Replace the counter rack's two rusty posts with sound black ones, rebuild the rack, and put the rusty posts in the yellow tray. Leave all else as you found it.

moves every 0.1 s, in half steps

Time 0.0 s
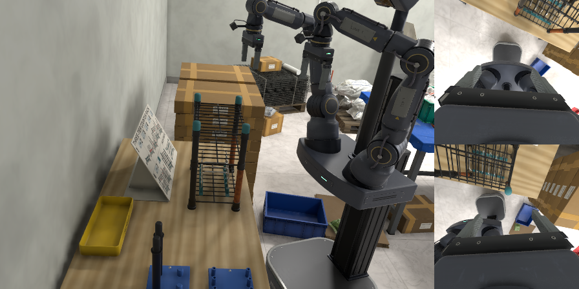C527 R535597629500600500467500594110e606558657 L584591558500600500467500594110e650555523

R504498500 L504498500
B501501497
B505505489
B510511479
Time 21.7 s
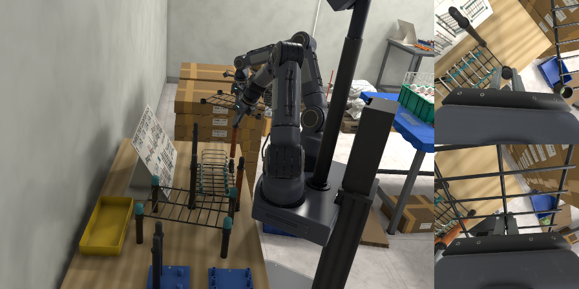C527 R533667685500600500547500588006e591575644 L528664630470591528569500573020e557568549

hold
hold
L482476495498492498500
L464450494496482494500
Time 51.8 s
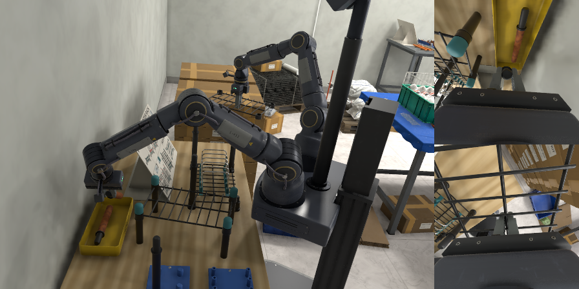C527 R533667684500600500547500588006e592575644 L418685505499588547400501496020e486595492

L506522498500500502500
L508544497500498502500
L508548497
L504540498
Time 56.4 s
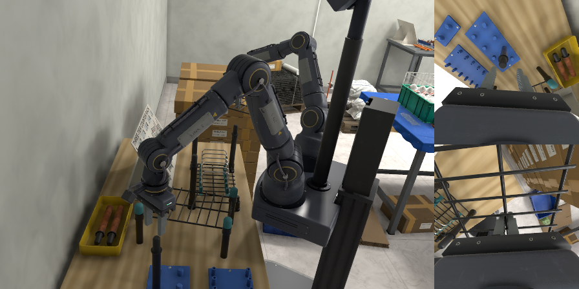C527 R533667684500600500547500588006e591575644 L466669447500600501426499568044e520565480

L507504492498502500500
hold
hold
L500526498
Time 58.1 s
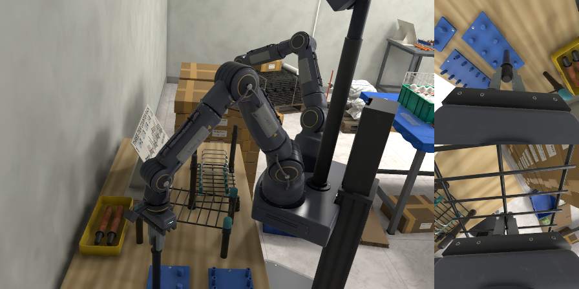C527 R533667684500600500547500588006e591575644 L466682445500600500427500568020e513570479

hold
L502496500
L502478500
L500460498
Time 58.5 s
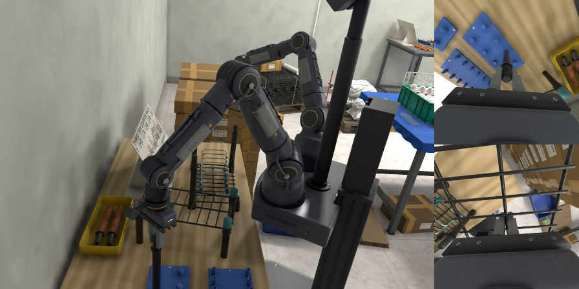C527 R533667684500600500547500588006e591575644 L466679445500600500427500568020e514569479

L502454498
L502456500
L502472500
hold
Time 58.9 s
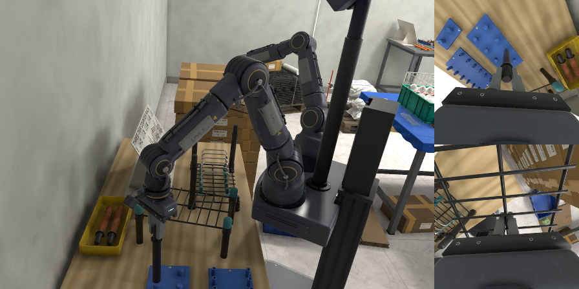C527 R533667684500600500547500588006e591575644 L466672445500600500427500568020e519566479

hold
hold
hold
L511480519500506500500
L523462543500514500500
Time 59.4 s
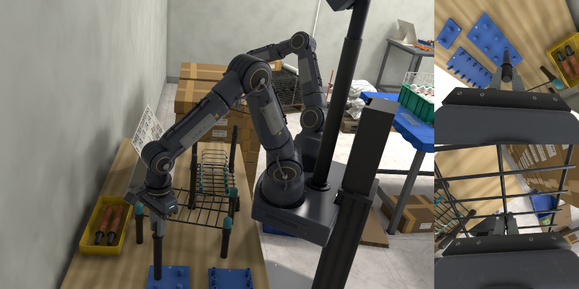C527 R533667684500600500547500588006e591575644 L467669448500600500429500571020e521565480

L536446564500518500500
L543442575500520500500
L545444579500522500500
L545446581502524498500
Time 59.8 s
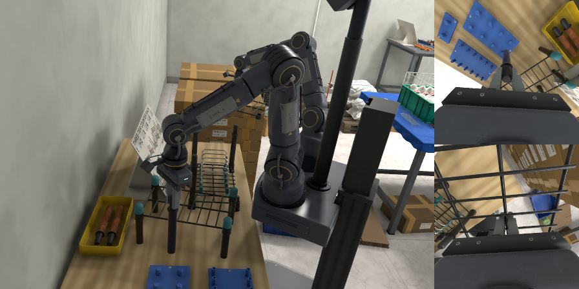C527 R533667684500600500547500588006e591575644 L476658465500600499442500581020e540559478

L546448585502524498500
L546454585500522500500
L546458589500522500500
L544460591502524500500
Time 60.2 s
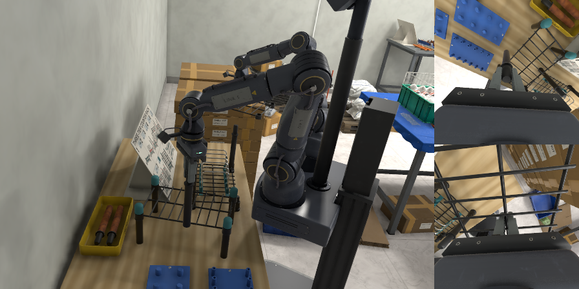C527 R533667684500600500547500588006e591575644 L486648485499600499457501590020e556559470

L544464593502524498500
L544470593502522498500
L544476597502522498500
L546482597502522500500
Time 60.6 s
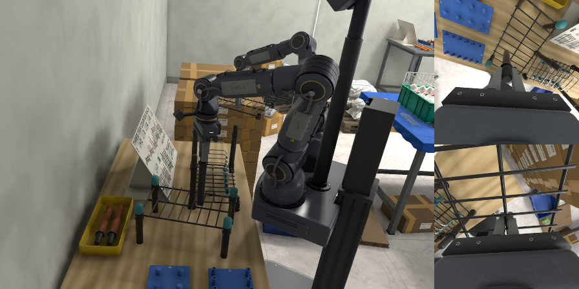C527 R533667685500600500547500588006e591575644 L494642503500600499471500596020e560561466

L546490597502524500500
L548498597502524498500
L550506595500522498500
L554516593500522498500
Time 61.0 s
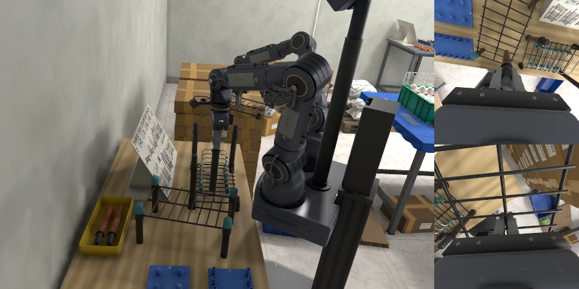C527 R533667685500600500547500588006e591575644 L506642526500600499490501600020e554560468

L560526590502524498500
L562534584502524500500
L563542578502524500500
L565550572502524498500
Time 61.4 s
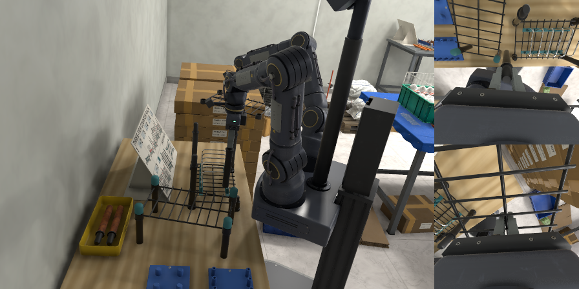C527 R533667685500600500547500588006e591575644 L519650545499600499509501600020e544558476

L566558564502522498500
L563562552502520498500
L548562535502516498500
L527552516502510498500
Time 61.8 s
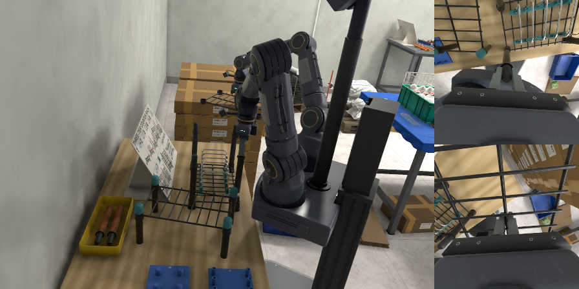C527 R533667685500600500547500588006e591575644 L530664554500600499522501598020e534557491

L510528503
L504510500
L502500498
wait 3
L500500496
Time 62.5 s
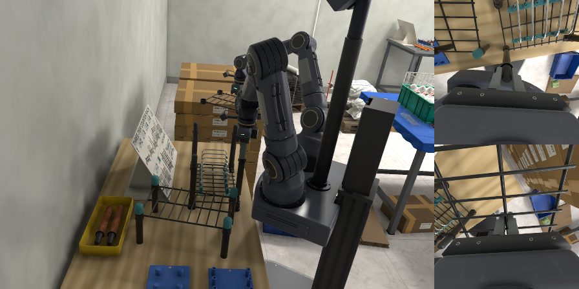C527 R533667685500600500547500588006e591575644 L531666555500600500523500597020e533557495

L498500496
hold
hold
hold
L502500496500500502500
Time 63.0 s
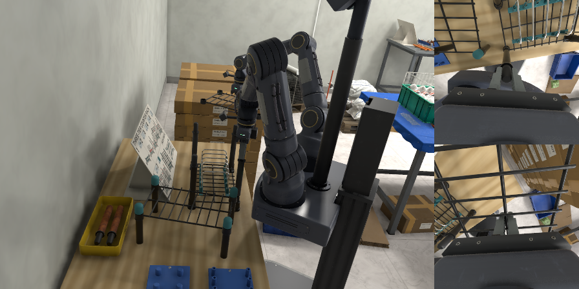C527 R533667685500600500547500588006e591575644 L531666555500600500523500597020e533557495

L504502496
L504506498
L502508498
L502508498
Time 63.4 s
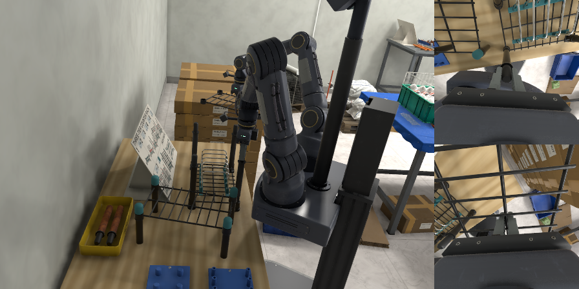C527 R533667685500600500547500588006e591575644 L531668555500600500523500597020e532557496

L502508496
L500508496
L500508498
L500508498
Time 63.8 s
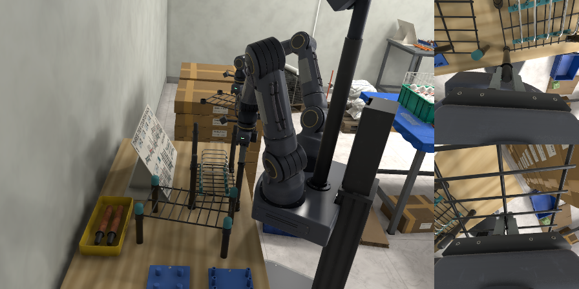C527 R533667685500600500547500588006e591575644 L531670554500600500523500597020e531558497

L502508498
L502510498
L502510498
L500508496
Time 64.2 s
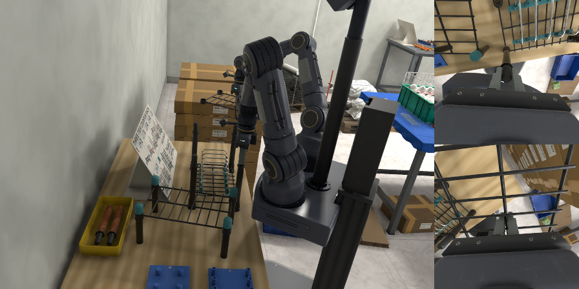C527 R533667685500600500547500588006e591575644 L531672555500600500523500597020e530558500

L500508496
L502508498
L502508498
L500506498
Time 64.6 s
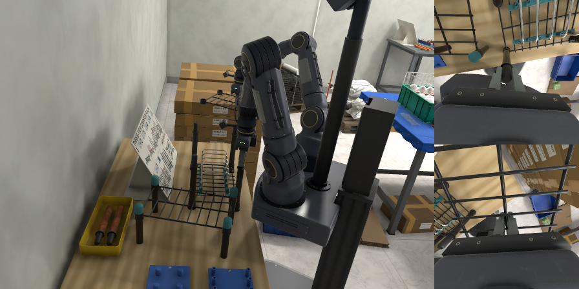C527 R533667685500600500547500588006e591575644 L531675554500600500523500597020e529558501

hold
hold
hold
L500498498
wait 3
L502500498500500500524
hold
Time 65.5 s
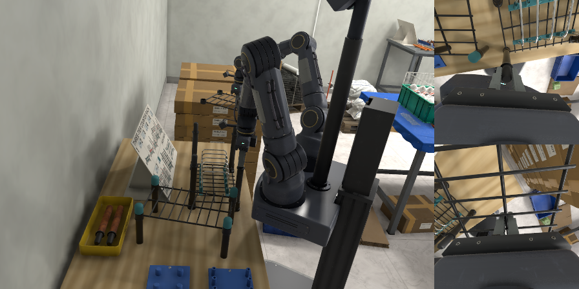C527 R533667685500600500547500588006e591575644 L531675555500600500523500597020e529558502

hold
hold
hold
hold
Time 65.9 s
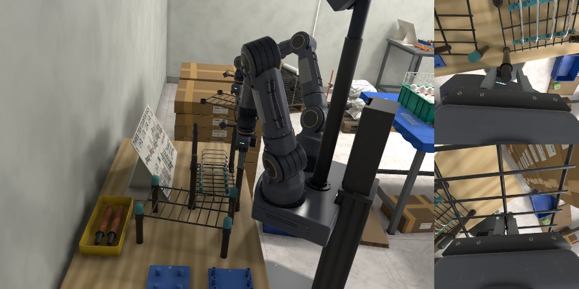C527 R533667685500600500547500588006e591575644 L531675555500600500523501597044e529558502

L502490496
L502466496
L502448498
L502444498
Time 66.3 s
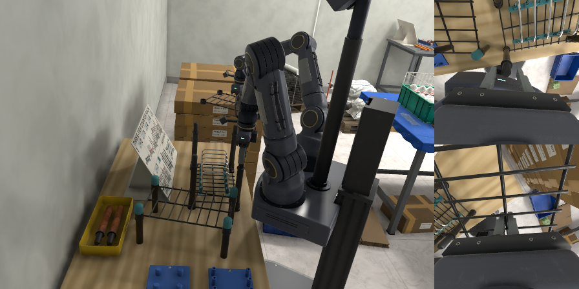C527 R533667685500600500547500588006e591575644 L531668554500600500523500597044e532557496

L500456498
L500476496
hold
hold
